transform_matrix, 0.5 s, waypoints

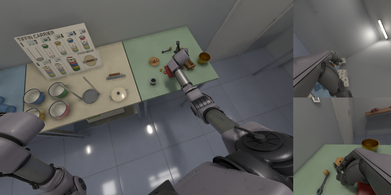R 627 -564 93, 73 0 -68, -16 -97 -16, 11, tips 16 36 125, 21 57 124, 5 67 125, -11 40 66, -27 38 60. L 586 379 483, 97 21 9, 20 -98 9, 96, tips 15 12 123, 26 -105 124, 5 -106 125, -16 -106 122, -40 -102 103. Base. Camera 207 -30 784, 31 -19 -93, -54 -84 0
right matrix: 0.664 -0.158 0.731 0.627 -0.227 -0.974 -0.004 -0.564 0.713 -0.164 -0.682 0.093; gripper: 0.011; thumb: 0.016 0.036 0.125; index: 0.021 0.057 0.124; middle: 0.005 0.067 0.125; ring: -0.011 0.040 0.066; little: -0.027 0.038 0.060
left matrix: -0.106 0.199 0.974 0.586 0.067 -0.976 0.206 0.379 0.992 0.087 0.090 0.483; gripper: 0.096; thumb: 0.015 0.012 0.123; index: 0.026 -0.105 0.124; middle: 0.005 -0.106 0.125; ring: -0.016 -0.106 0.122; little: -0.040 -0.102 0.103
base: 0.000 0.000 0.000

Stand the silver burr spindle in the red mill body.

right matrix: 0.665 -0.143 0.733 0.591 -0.223 -0.975 0.012 -0.547 0.713 -0.171 -0.680 0.188; gripper: 0.000; thumb: 0.019 0.048 0.121; index: 0.020 0.048 0.120; ring: -0.011 0.039 0.066; little: -0.027 0.037 0.060
left matrix: -0.106 0.199 0.974 0.586 0.067 -0.976 0.207 0.379 0.992 0.087 0.090 0.483
base: 0.000 -0.001 -0.001
